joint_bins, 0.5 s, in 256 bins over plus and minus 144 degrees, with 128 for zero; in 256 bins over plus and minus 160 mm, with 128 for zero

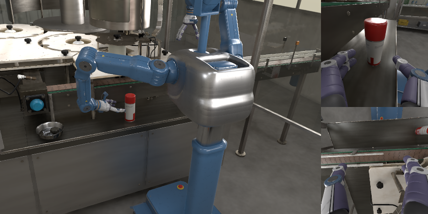R joints 161 0 80 0 -81 -90, 547 -225 492, 0 0 -100, 0 100 0, 126, tips 0 -75 146, 12 74 147, -12 74 147. L joints 115 61 95 35 -61 -68, 436 297 119, 25 -90 -35, -97 -26 -1, 85, tips 0 52 145, 12 -51 146, -12 -51 147. Torso joints 745. Camera -998 793 905, 78 -43 -46, -45 -89 7

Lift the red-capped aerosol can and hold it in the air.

128 128 128 128 128 128 255 128 128 128 128 128 128 128 128 128 121 119 128 141 126 120 141 128 122 128 128 132 128 128 131 128 128
